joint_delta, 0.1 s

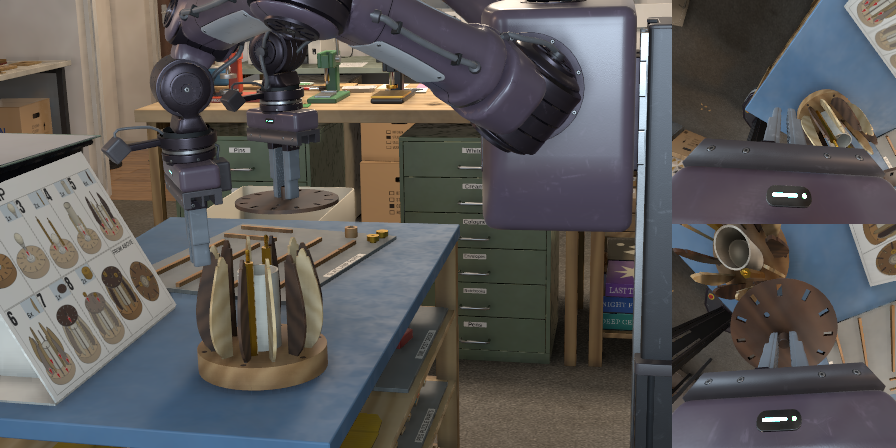R joints 128 31 -119 109 -72 29 -75, 453 -128 228, -2 1 -100, 86 -51 -2, 15. L joints 129 44 -124 108 -74 27 3, 463 209 220, -2 -6 -100, 54 -84 4, 8. Torso joints 772. Base. Camera -27 1445 574, 24 -94 -24, -97 -24 -4

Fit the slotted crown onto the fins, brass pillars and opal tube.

R482426543464503522549485 L500499500499500501499501 B500500500
